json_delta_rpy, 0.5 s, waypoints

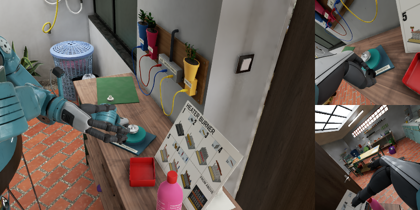R 507 -108 449, 92 30 -25, 31 -95 -3, 96, tips 15 -12 123, 21 106 124, 4 106 125. L 497 247 90, 0 1 -100, -33 -94 -1, 16, tips 17 -25 124, 16 -66 125, 6 -45 63. Base. Camera 559 -697 877, 7 84 -54, 100 -6 5

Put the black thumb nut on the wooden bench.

{"right": {"position": {"x": 0.2, "y": 0.2, "z": 0.2}, "rotation": {"roll": 0.0, "pitch": -0.1, "yaw": -0.1}}, "left": {"position": {"x": -6.3, "y": -14.3, "z": -58.6}, "rotation": {"roll": -0.2, "pitch": 0.0, "yaw": -16.0}, "grip": 0.00, "thumb": {"thumb_x": 1.9, "thumb_y": -20.9, "thumb_z": -6.0}, "index": {"index_x": 2.7, "index_y": 20.0, "index_z": -6.8}, "middle": {"middle_x": 0.0, "middle_y": 0.9, "middle_z": -0.1}}, "base": {"forward": -0.2, "left": 0.6, "turn_left": 0.0}}
